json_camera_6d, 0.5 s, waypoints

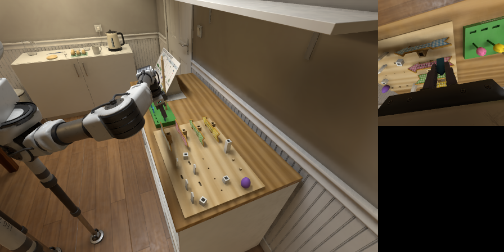R -128 -61 916, 25 72 65, -36 -55 75, 19. Base. Camera 1498, 1 -78 -62
{"arm": {"position": [-0.128, -0.061, 0.916], "rotation": [-0.898, 0.422, -0.125, -0.363, -0.550, 0.752], "gripper": 0.019}, "base": [0.000, 0.000, 0.000]}

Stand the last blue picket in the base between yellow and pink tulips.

{"arm": {"position": [-0.183, -0.089, 1.023], "rotation": [-0.897, 0.423, -0.127, -0.362, -0.542, 0.758], "gripper": 0.000}, "base": [0.000, 0.000, 0.000]}
